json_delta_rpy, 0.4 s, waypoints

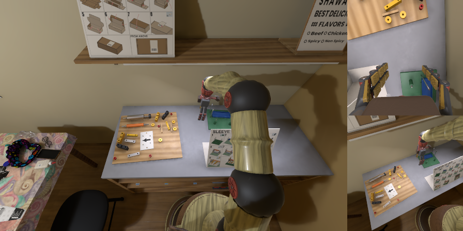R 695 143 175, 1 1 -100, 99 11 1, 102. Base. Camera 53 210 932, 60 14 -79, 22 -98 0

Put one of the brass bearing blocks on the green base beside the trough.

{"arm": {"position": {"x": -32.7, "y": 140.8, "z": -28.3}, "rotation": {"roll": -0.1, "pitch": 0.5, "yaw": -1.5}}, "base": {"forward": 0.2, "left": 0.0, "turn_left": 0.0}}
